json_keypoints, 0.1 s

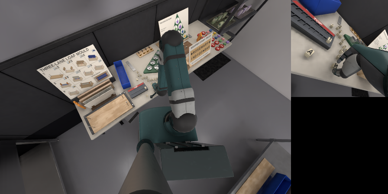R 412 57 28, 2 -9 -100, 97 26 0, 12, tips 15 28 124, 16 66 125, 6 44 74. Base. Head -3 68. Camera -3 170 893, 37 -2 -93, -5 -100 0
{"arm": {"points": [409.2, 68.5, 147.8, 396.4, 53.1, 28.4, 427.4, 61.4, 28.3], "thumb": [15.3, 27.7, 123.8], "index": [15.8, 65.9, 125.1], "middle": [5.9, 43.8, 73.8]}, "base": [0.0, 0.0, 0.000], "head": [-0.046, 1.187]}

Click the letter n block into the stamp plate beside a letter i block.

{"arm": {"points": [409.2, 69.1, 142.6, 395.3, 53.1, 23.2, 428.6, 62.0, 23.1], "thumb": [15.3, 25.7, 123.8], "index": [15.7, 67.0, 125.1], "middle": [5.8, 44.1, 74.1]}}
